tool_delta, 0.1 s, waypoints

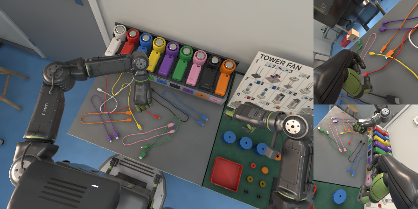R 295 731 170, 0 100 0, -80 0 60, 26, tips 16 19 106, 16 75 108, 6 44 74, -10 40 66, -21 39 60. L -52 879 298, 21 98 -2, 15 -1 99, 11, tips 18 -29 106, 18 -65 107, 7 -43 74, -10 -40 66, -21 -39 60. Base. Camera 951, 1 95 32, 100 -1 0

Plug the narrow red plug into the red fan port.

R500500500500499500499t500500500i500500500m500500499r500500500l500500500 L470477523503510522501t500500500i500500500m500500499r500500500l501500499 B500500500
